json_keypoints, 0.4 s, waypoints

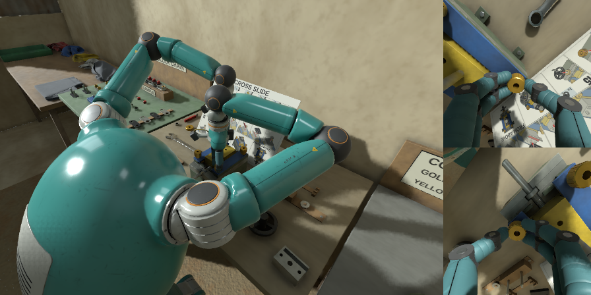R 299 -54 962, 0 -1 -100, 66 75 -1, 16, tips 0 -19 145, 12 14 146, -12 14 146. L 432 48 961, 0 0 -100, 74 67 -1, 15, tips 0 17 146, 12 -16 147, -12 -15 147. Base. Camera -96 -437 1453, 58 54 -61, 69 -72 2
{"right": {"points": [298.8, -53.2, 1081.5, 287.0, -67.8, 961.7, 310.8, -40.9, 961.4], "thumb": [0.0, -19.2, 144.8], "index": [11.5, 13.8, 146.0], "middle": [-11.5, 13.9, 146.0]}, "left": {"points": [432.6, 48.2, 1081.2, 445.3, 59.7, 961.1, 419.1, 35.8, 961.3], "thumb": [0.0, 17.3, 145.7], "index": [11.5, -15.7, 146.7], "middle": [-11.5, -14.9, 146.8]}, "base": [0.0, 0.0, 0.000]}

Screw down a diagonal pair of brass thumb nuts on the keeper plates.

{"right": {"points": [298.9, -53.9, 1081.6, 288.3, -54.1, 961.6, 309.3, -54.3, 961.6], "thumb": [0.0, -7.1, 140.7], "index": [11.5, 6.8, 142.9], "middle": [-11.5, 5.8, 142.9]}, "left": {"points": [431.8, 48.2, 1081.1, 441.3, 45.7, 961.1, 421.1, 48.3, 961.2], "thumb": [0.0, 0.5, 138.9], "index": [11.5, -3.5, 141.8], "middle": [-11.5, -2.7, 141.8]}, "base": [-0.1, -0.1, 0.000]}
